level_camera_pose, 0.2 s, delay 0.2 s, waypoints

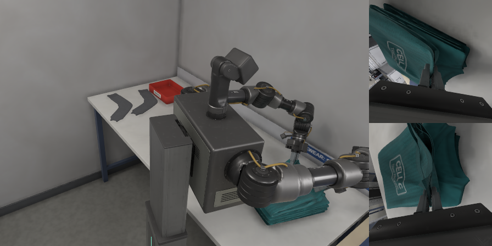R 659 940 977, -51 81 30, 85 42 32, 7. L 596 940 1147, -19 81 -56, 85 42 32, 6. Base. Camera 1046, 3 53 84, 100 -6 0
R665735494449581530585542532007 L649735537481581444585542532006 B500500500

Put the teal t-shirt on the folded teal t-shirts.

R665735494450581530586541532005 L649735537482581445586541532005
